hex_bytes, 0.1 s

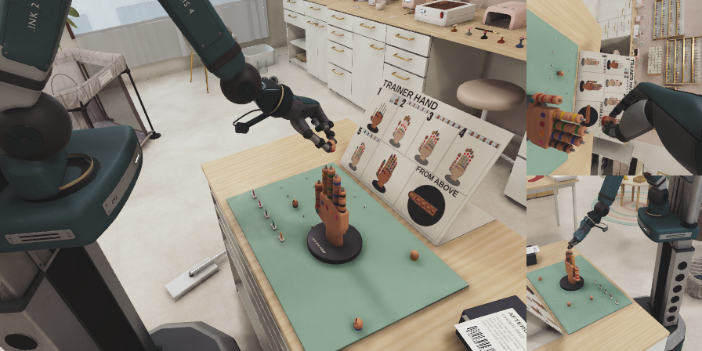R 94 404 658, 55 76 -33, 52 0 85, 5, tips 15 33 124, 15 62 125, 6 45 62. Base. Camera 685, -7 58 81, 99 12 0

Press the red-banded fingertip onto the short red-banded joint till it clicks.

89D81E80C7DC7FD7DBFFF800800800800800800800800800800800800
